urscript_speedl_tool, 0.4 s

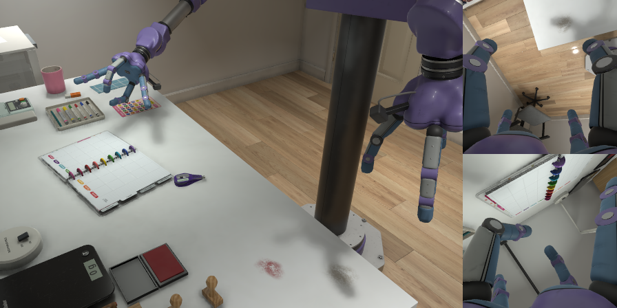R -397 574 1237, -42 39 -82, -5 -91 -41, 42, tips 0 -35 175, 139 0 164, 0 27 174, -139 0 164. L 344 418 581, 16 99 -5, -87 17 46, 195, tips 0 110 179, 110 0 179, 0 -110 179, -110 0 179. Camera 726, 0 55 84, 100 1 0

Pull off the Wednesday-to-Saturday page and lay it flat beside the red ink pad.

speedl(in_tool([0.003, 0.003, 0.009, -0.01, -0.49, 0.49]), a=5) # right
rq_move(174) # right
set_thumb([0.000, -0.034, 0.016]) # right
set_index([0.015, 0.000, -0.011]) # right
set_middle([0.000, 0.061, 0.026]) # right
set_ring([-0.005, 0.000, -0.005]) # right
speedl(in_tool([0.000, -0.001, 0.001, -0.01, 0.01, -0.02]), a=5) # left
rq_move(0) # left
set_thumb([0.000, 0.000, 0.000]) # left
set_index([0.000, 0.000, 0.000]) # left
set_middle([0.000, 0.000, 0.000]) # left
set_ring([0.000, 0.000, 0.000]) # left
